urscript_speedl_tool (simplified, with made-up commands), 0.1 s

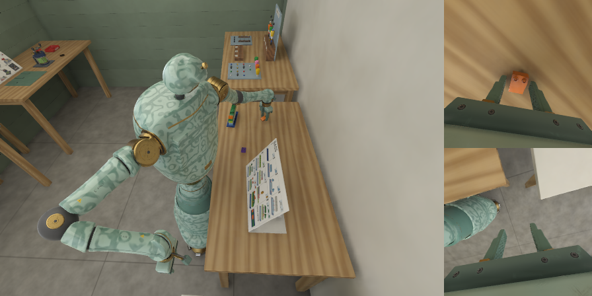R -223 909 213, 0 100 -1, -9 -1 -100, 50. L 302 1066 1270, 2 100 1, 43 0 -90, 48. Base. Camera 1087, -2 74 67, 100 3 0

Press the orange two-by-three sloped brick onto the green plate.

right: speedl(in_tool([0.000, 0.000, 0.000, 0.00, 0.00, 0.00]), a=5)
right: rq_move(139)
left: speedl(in_tool([0.000, 0.000, 0.000, -0.04, 0.00, 0.00]), a=5)
left: rq_move(232)
set_base([0.000, 0.000, 0.00])
